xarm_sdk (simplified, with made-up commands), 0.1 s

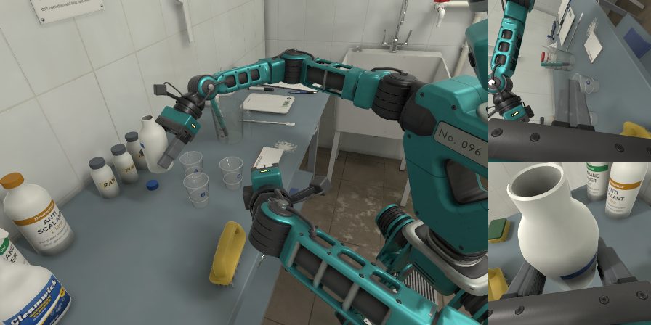R 609 -374 1084, 76 38 -53, 45 -89 0, 63. L 403 -193 1087, -37 -88 -30, -1 33 -95, 0. Camera 605 235 1469, -27 -76 -59, -92 38 -7
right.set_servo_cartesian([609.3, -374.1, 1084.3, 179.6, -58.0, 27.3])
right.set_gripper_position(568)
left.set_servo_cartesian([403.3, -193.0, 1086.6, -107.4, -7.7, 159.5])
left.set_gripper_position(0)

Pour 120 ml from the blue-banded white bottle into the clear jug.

right.set_servo_cartesian([581.3, -419.3, 1085.1, 179.0, -57.8, 24.9])
right.set_gripper_position(515)
left.set_servo_cartesian([403.1, -192.9, 1086.7, -107.4, -7.7, 159.5])
